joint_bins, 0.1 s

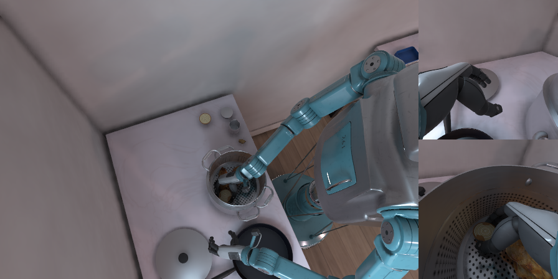R joints 30 -1 -59 61 2 -47 94, 467 75 64, -1 55 -84, 92 -33 -22, 47, tips 15 16 125, 21 78 125, 4 78 126. L joints 3 35 -21 95 24 -33 64, 476 250 131, 27 -56 -78, -90 -43 0, 59, tips 15 -10 124, 21 -84 125, 4 -84 125. Torso joints 481. Base. Camera 513 338 1380, 3 -36 -93, -100 -8 0

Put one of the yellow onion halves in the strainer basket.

128 128 128 128 128 128 128 129 128 122 129 128 132 128 128 131 129 128 128 128 128 128 128 128 156 128 128 128 128 128 128 128 128 128 128 128 128 128
